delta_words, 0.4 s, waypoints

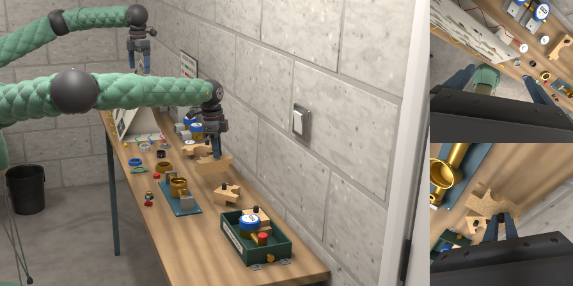R 10 638 1612, 12 99 -3, 27 -1 96, 15. L -304 453 2081, 0 100 0, 60 0 -80, 110. Camera 764, 0 35 94, 100 0 0

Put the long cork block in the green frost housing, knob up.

R right 32 up 23 near 79 ccw 18 close 15 L right 1 near 1 tipaway 0
